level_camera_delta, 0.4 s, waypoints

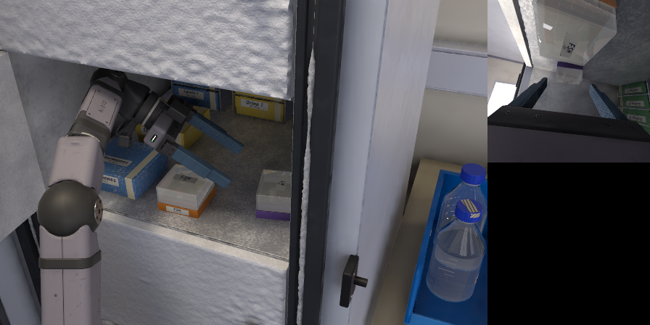R -41 601 903, 81 57 -14, 18 -1 98, 108. Camera 697, -1 55 83, 100 2 0

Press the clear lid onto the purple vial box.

R476497503499499500500
